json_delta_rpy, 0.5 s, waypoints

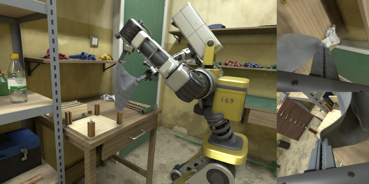R 441 4 1039, 27 86 -42, 72 -48 -51, 2. L 562 32 1169, 61 -11 -78, 55 -66 52, 2. Base. Camera -130 791 1182, 57 -79 -22, -80 -59 6

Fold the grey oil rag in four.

{"right": {"position": {"x": -6.9, "y": -7.5, "z": 16.0}, "rotation": {"roll": -3.4, "pitch": 10.1, "yaw": -3.5}, "grip": 0.00}, "left": {"position": {"x": 14.3, "y": -9.3, "z": -10.0}, "rotation": {"roll": -6.7, "pitch": 5.1, "yaw": 9.0}, "grip": 0.00}, "base": {"forward": 0.6, "left": 0.0, "turn_left": 0.0}}
